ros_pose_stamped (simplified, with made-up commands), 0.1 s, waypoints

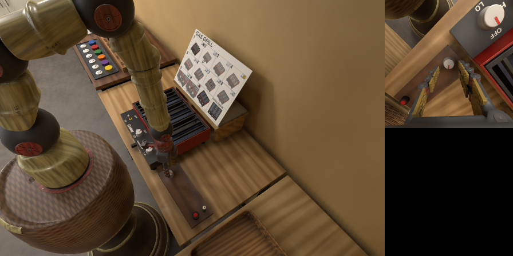R 337 -145 82, 0 -1 -100, 80 61 0, 50. Base. Camera 79 -542 946, 45 43 -78, 69 -72 0
pose: {position: {x: 0.3365, y: -0.1451, z: 0.0823}, orientation: {x: 0.444, y: 0.896, z: -0.002, w: 0.003}}
gripper: {position: 0.0499}
base: {forward: 0.0000, left: 0.0000, turn_left: 0.000}

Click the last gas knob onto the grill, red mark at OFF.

pose: {position: {x: 0.3346, y: -0.1420, z: 0.0625}, orientation: {x: 0.444, y: 0.896, z: -0.002, w: 0.002}}
base: {forward: 0.0000, left: 0.0001, turn_left: 0.000}
